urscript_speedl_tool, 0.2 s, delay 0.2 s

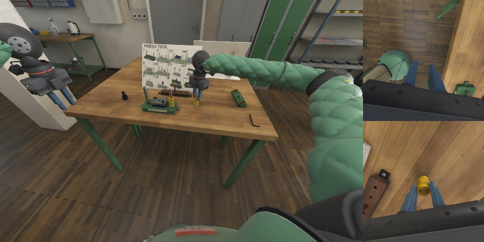R 95 399 632, 0 100 0, 63 0 -77, 28. L -451 283 393, 0 100 0, 30 0 95, 26. Camera 1313, 0 69 73, 100 0 0

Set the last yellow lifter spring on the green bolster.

speedl(in_tool([-0.057, -0.055, -0.092, -0.01, 0.00, -0.02]), a=5) # right
rq_move(254) # right
speedl(in_tool([0.000, 0.000, 0.000, 0.00, 0.00, 0.00]), a=5) # left
rq_move(195) # left
